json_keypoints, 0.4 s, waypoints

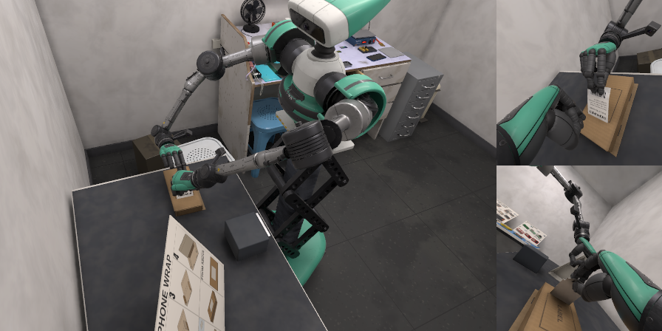R 486 -28 98, -2 82 -58, -2 58 82, 0, tips 15 42 124, 25 53 125, 6 53 124, -10 43 56, -22 42 51. L 494 51 100, -4 -19 -98, -75 66 -10, 0, tips 21 -44 80, 17 -48 125, 6 -43 74, -10 -40 66, -22 -39 59. Base. Camera 676 828 995, -34 -64 -69, -91 40 9
{"right": {"points": [488.0, -125.9, 167.3, 486.0, -33.7, 89.9, 485.6, -22.2, 106.2], "thumb": [15.0, 41.7, 123.6], "index": [24.5, 52.9, 125.5], "middle": [6.1, 52.8, 124.3], "ring": [-10.0, 43.3, 55.5], "little": [-21.9, 41.7, 50.6]}, "left": {"points": [498.7, 73.8, 217.8, 486.4, 57.2, 99.2, 501.4, 44.1, 101.2], "thumb": [21.2, -44.2, 80.2], "index": [17.2, -47.8, 124.5], "middle": [6.1, -43.5, 74.3], "ring": [-9.9, -40.1, 66.1], "little": [-22.3, -39.0, 59.5]}, "base": [0.0, 0.0, 0.000]}

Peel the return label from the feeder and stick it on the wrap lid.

{"right": {"points": [486.7, -138.4, 157.8, 484.8, -46.2, 80.3, 484.4, -34.7, 96.6], "thumb": [17.7, 49.7, 120.8], "index": [23.2, 48.3, 123.8], "middle": [5.8, 48.8, 122.3], "ring": [-10.2, 43.6, 55.3], "little": [-21.5, 41.7, 50.6]}, "left": {"points": [498.5, 73.7, 217.5, 486.2, 57.0, 98.9, 501.2, 43.9, 100.9], "thumb": [21.4, -43.8, 80.7], "index": [17.5, -47.7, 124.4], "middle": [5.7, -43.5, 74.0], "ring": [-9.9, -40.1, 66.7], "little": [-21.9, -39.1, 60.2]}, "base": [-0.1, 0.1, 0.000]}
